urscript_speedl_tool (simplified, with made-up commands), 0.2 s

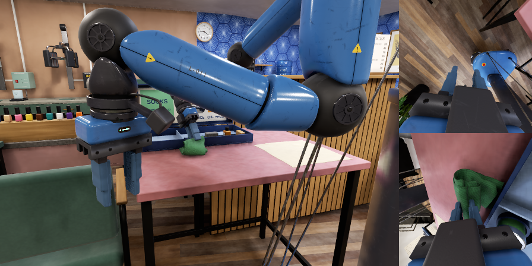R -17 253 901, 34 80 -48, -50 59 63, 19. L -129 177 328, -6 100 5, 68 0 74, 38. Base. Camera 309, 0 25 97, 100 0 0

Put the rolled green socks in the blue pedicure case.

right: speedl(in_tool([0.005, -0.011, -0.100, -0.07, 0.01, 0.00]), a=5)
right: rq_move(202)
left: speedl(in_tool([0.000, 0.000, 0.000, 0.00, 0.00, 0.00]), a=5)
left: rq_move(151)
set_base([0.000, 0.000, 0.00])
